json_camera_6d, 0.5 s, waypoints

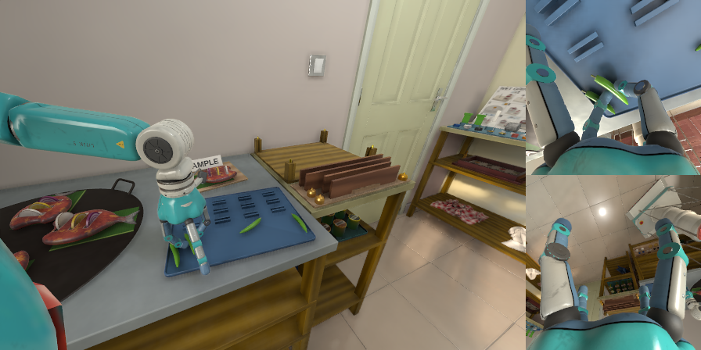R 435 -8 -187, 0 89 45, -77 -29 57, 126, tips 0 -73 123, 72 0 123, 0 72 123, -72 0 123. L -153 138 411, 0 89 46, 83 -26 50, 9, tips 0 11 123, 96 0 109, 0 -11 123, -96 0 108. Base. Head 40 27. Camera 331, 0 -89 -45
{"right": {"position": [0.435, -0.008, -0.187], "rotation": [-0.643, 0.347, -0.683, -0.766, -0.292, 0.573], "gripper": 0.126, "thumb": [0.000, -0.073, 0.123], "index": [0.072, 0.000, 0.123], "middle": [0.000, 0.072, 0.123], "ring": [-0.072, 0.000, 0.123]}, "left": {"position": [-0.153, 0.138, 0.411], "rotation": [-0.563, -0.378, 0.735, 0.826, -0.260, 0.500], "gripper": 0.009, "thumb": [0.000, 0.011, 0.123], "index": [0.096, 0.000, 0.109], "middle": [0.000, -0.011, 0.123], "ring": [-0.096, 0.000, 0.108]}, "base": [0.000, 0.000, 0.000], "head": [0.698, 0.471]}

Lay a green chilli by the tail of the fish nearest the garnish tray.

{"right": {"position": [0.435, -0.008, -0.187], "rotation": [-0.643, 0.347, -0.683, -0.766, -0.292, 0.573], "gripper": 0.126, "thumb": [0.000, -0.073, 0.123], "index": [0.072, 0.000, 0.123], "middle": [0.000, 0.072, 0.123], "ring": [-0.072, 0.000, 0.123]}, "left": {"position": [-0.219, 0.091, 0.424], "rotation": [-0.507, -0.403, 0.762, 0.862, -0.230, 0.452], "gripper": 0.000, "thumb": [0.000, 0.002, 0.118], "index": [0.091, 0.000, 0.113], "middle": [0.000, 0.002, 0.116], "ring": [-0.091, 0.000, 0.112]}, "base": [0.000, 0.000, 0.000], "head": [0.698, 0.471]}
